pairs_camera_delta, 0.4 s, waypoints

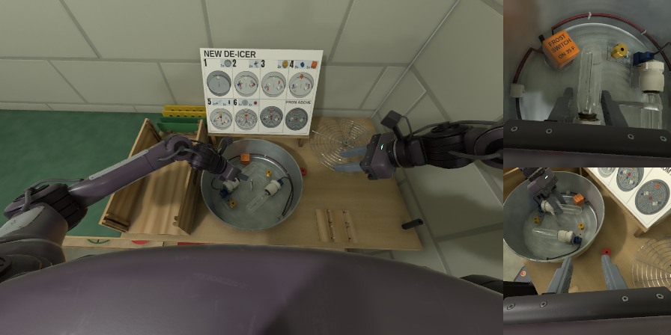R 251 -19 518, -55 10 83, 53 -73 43, 43. L -41 28 732, 54 29 79, 66 44 -61, 41. Base. Camera 686, 0 -51 -86

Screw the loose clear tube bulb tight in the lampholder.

R: position x=+1 y=+0 z=+0 | L: position x=+3 y=+2 z=-1 rotation rx=+23.6 ry=-19.1 rz=+11.6 | base forward=+0 left=-1 turn_left=+0.0
